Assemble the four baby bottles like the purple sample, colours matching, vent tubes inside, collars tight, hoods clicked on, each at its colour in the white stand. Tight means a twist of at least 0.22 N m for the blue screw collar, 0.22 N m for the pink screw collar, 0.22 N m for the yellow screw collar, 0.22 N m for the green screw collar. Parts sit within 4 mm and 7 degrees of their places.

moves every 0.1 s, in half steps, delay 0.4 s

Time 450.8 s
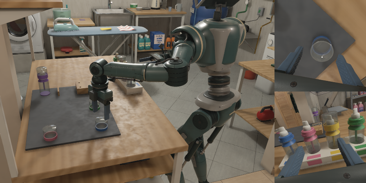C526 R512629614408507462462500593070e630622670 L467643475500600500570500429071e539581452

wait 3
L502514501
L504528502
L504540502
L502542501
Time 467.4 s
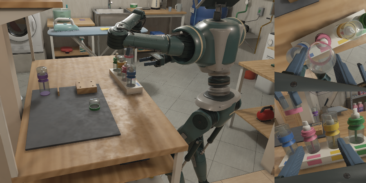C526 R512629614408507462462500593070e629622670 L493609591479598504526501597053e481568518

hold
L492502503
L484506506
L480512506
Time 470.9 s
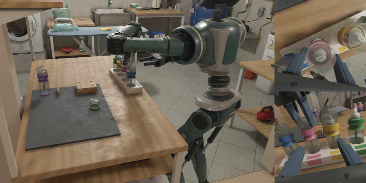C526 R512629614408507462462500593070e629622670 L489626594480598505526500596053e480574518

hold
hold
L500498500
L501480498e501486498
L501458498e502476501
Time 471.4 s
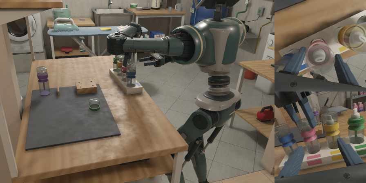C526 R512629614408507462462500593070e630622670 L489627594480598505526500596064e480575518

L501430498
L497418492
L482444466499500497500
L468486434498500495500
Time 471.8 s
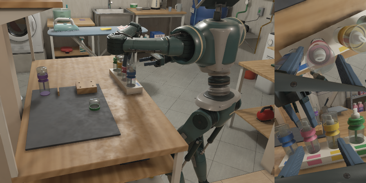C526 R512629614408507462462500593070e630622670 L489625594480598505526500596068e481574518

L460518415499500493500
L458534412499500493500
L458542412498500495500
L458542412496500494500
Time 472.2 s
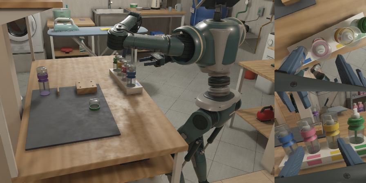C526 R512629614408507462462500593070e629622670 L487611591481598505526500596068e481569515

L459540413497500492500
L458540412497500492500
L458540412498500495500
L458542412498500495500
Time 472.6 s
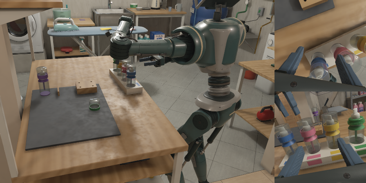C526 R512629614408507462462500593070e629622670 L479617573486599504526500596068e487574495

L458542412498500495500
L458540412498500495500
L457540414499500493500
L459540414499500493500
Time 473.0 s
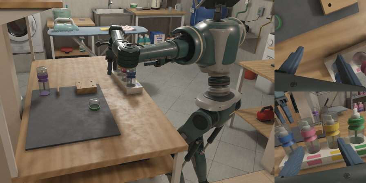C526 R512629614408507462462500593070e629622670 L470626554491600503527500596068e496577480

L460538417498500495500
Re500498500 L464534423498500495500e518504484
L473526442497500497500e510506491
L481516463
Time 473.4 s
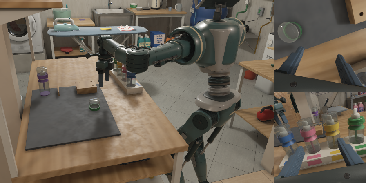C526 R512629614408507462462500593070e629622670 L462634535496600502527500596068e505577471

L491508481498500499500
L497504492
hold
hold
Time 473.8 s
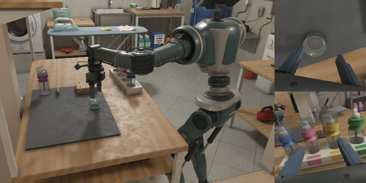C526 R512629614408507462462500593070e629622670 L455641519500600501527499596068e509577467

hold
hold
L499514502
L498528504
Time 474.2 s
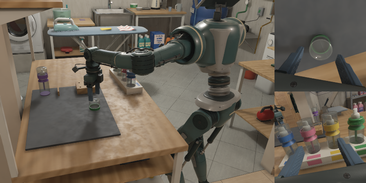C526 R512629614408507462462500593070e629622670 L453643517500600500527500596068e509577467

L499542502
L499544502
L500540500
L499528502
L500514500
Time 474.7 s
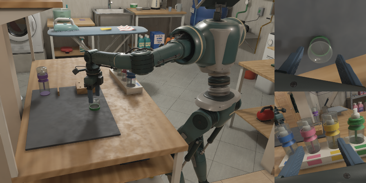C526 R512629614408507462462500593070e629622670 L453647517500600500527500596068e508577467

L500504500
hold
hold
L500500500500500500476
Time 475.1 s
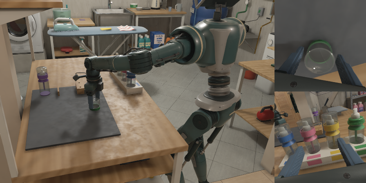C526 R512629614408507462462500593070e629622670 L453654517500600500527500596068e507577469

hold
hold
hold
hold
hold
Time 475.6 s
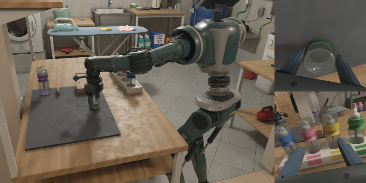C526 R512629614408507462462500593070e629622670 L453654517500600500527500596056e507577469

L500488500
L501466503
L505452524
L511450559
L516454588500500500500
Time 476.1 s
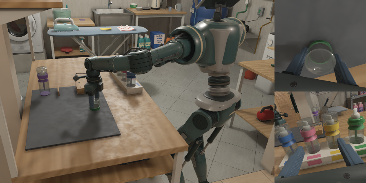C526 R512629614408507462462500593070e629622670 L453654517500600500527500596053e507577469

L518456599
L519456602
L519456602
L519458602
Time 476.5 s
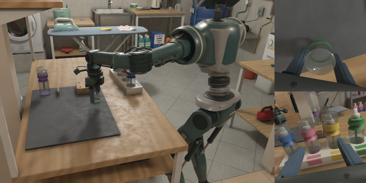C526 R512629614408507462462500593070e629622670 L454646523500600500527500596053e506577470

Re502500501 L519458602e455490568
L518456599
L517454601
L519458602
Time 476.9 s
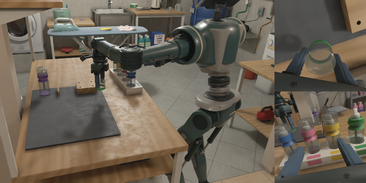C526 R512629614408507462462500593070e629622670 L458637544500600500527500596053e497577479

L519458602
L519456602
L519456602
L520458600500498500500
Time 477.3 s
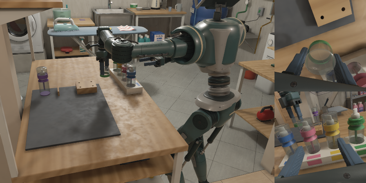C526 R512629614408507462462500593070e629622670 L461627566500600500526500596053e487575495

L518458599e495470596
L519456602
L519456602
L519458602
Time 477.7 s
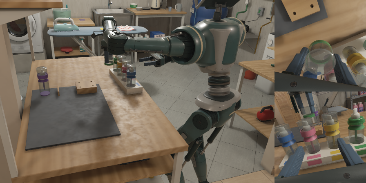C526 R512629614408507462462500593070e629622670 L465618587500600500527500596053e481572514

L517460601
L517480597
L515516585
L509540560
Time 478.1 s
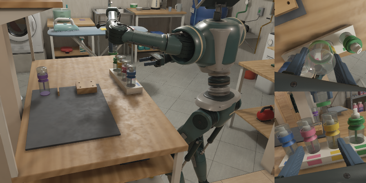C526 R512629614408507462462500593070e629622670 L469609609500600499526500597053e481566535

L503544529
L500532509
L500518500
hold
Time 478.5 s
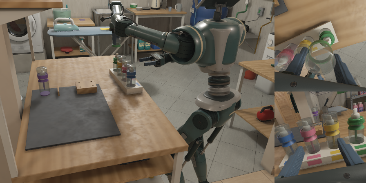C526 R512629614408507462462500593070e629622670 L472606629500600499526501597053e487563556

hold
hold
L498522499
L498544499
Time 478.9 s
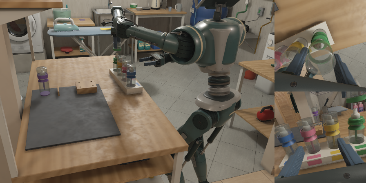C526 R512629614408507462462500593070e629622670 L473613633500600500526500597053e488566560

L498546499
L500534500
L502530501
L500532500
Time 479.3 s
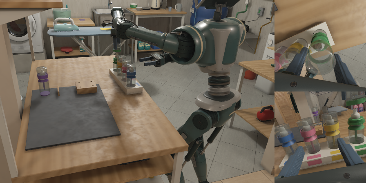C526 R512629614408507462462500593070e629622670 L472616633500600500526500597053e487567559

L498528499
L500524500
hold
L500506500
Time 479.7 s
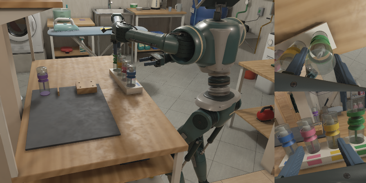C526 R512629614408507462462500593070e629622670 L472623633500600500526500597053e487571559

hold
hold
L500508500
L500516500
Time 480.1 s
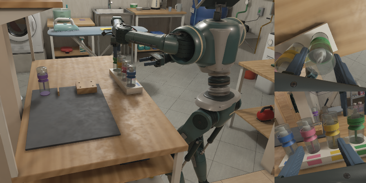C526 R512629614408507462462500593070e629622670 L472628633500600500526500597053e486573559

L500524500
L498530499
L498530499
hold
L498518499
L498508499
L498500499
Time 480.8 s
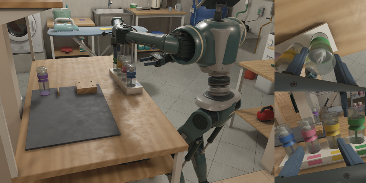C526 R512628613408507462462500593070e629622670 L472628633500600500526500597053e486574559

L500492500
hold
hold
L500498500
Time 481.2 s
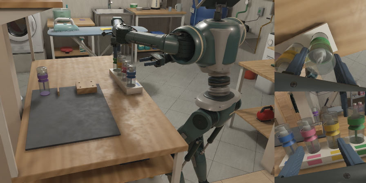C526 R512629614408507462462500593070e629622670 L472628633500600500526500597053e486574559

hold
hold
L500502500
L500504500500500500515
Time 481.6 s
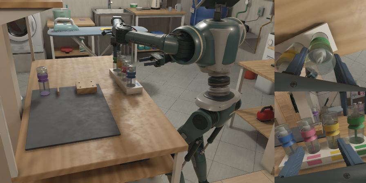C526 R512629614408507462462500593070e629622670 L472627633500600500526500597053e486573559

L500504500
L500502500
hold
L500498500
L500482500
L500462500
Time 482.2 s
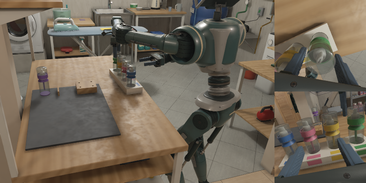C526 R512629614408507462462500593070e629622670 L472628633500600500526500597066e486573559

L501438498
L504422495500500500507
L518424477
L537438455500500500514
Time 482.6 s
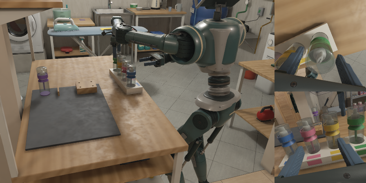C526 R512629614408507462462500593070e629622670 L472625633500600500526500597068e487572559

L548462434
L556482426500500500509
L556492426
L553494434499500497503
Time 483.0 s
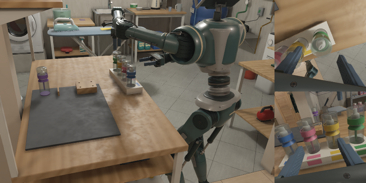C526 R512629614408507462462500593070e629622670 L474612631500600500526500597075e486566557

L539496449e493494456
L525498467
L513500484
hold
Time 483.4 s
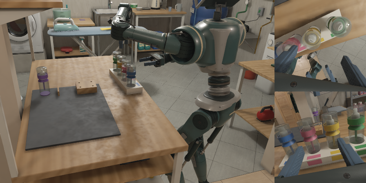C526 R512629614408507462462500593070e629622670 L485606617499600501526500597093e482564542

L500500500
hold
hold
hold
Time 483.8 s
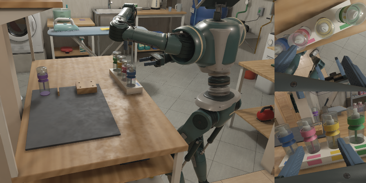C526 R512629614408507462462500593070e629622670 L491605610500600500526500597095e481564536

hold
hold
hold
hold
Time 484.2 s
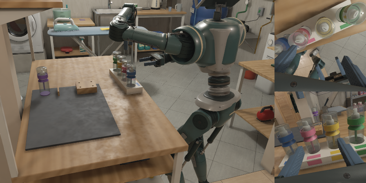C526 R512629614408507462462500593070e629622670 L491605610500600500526500597095e481564536

hold
hold
hold
hold
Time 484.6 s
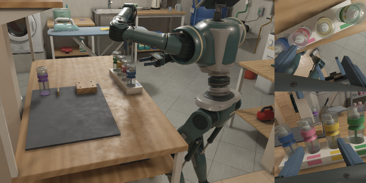C526 R512629614408507462462500593070e629622670 L491605610500600500526500597095e481564536

done
